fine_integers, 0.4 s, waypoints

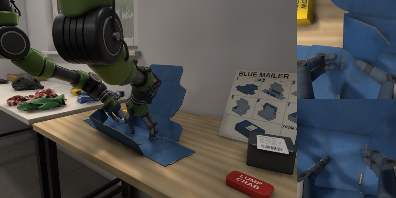R 452 -24 21, 24 -1 -97, 8 -100 3, 80, tips 0 -49 145, 12 47 147, -12 48 146. L 511 150 15, 55 -6 -83, -13 -99 -1, 41, tips 0 29 130, 12 -29 131, -12 -29 130. Base. Camera -135 -561 330, 74 64 -21, 65 -76 1
45205,-2417,2070,30959,1367,3808,7975,0,-4914,14502,1151,4749,14661,-1152,4794,14613,51147,15046,1487,29751,-1995,8967,4106,0,2940,12992,1151,-2864,13071,-1151,-2889,13022,0,0,0

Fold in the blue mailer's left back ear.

44992,-2556,982,31065,1504,3734,8629,0,-4914,14590,1152,4790,14629,-1151,5947,14657,50729,19152,1407,29864,-2098,7946,4663,0,3334,12967,1151,-3064,13071,-1151,-3089,13022,10,-20,-1
